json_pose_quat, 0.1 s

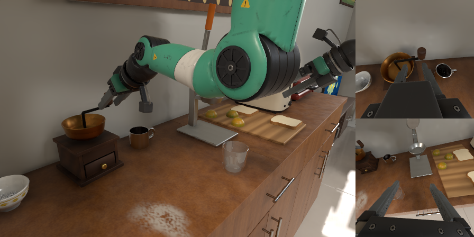R 192 -148 228, 74 20 -64, 6 -97 -23, 80. L 437 264 196, 76 18 -62, 23 -97 0, 37. Base. Camera -183 450 398, 77 -52 -37, -55 -83 1
{"right": {"position": [0.192, -0.148, 0.228], "rotation": [0.119, -0.906, 0.023, -0.406], "gripper": 0.080}, "left": {"position": [0.437, 0.264, 0.196], "rotation": [0.052, -0.894, -0.104, -0.433], "gripper": 0.037}, "base": [0.000, 0.000, 0.000]}

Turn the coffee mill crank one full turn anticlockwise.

{"right": {"rotation": [0.120, -0.906, 0.023, -0.406]}, "left": {"position": [0.470, 0.250, 0.201], "rotation": [0.047, -0.897, -0.101, -0.428]}}
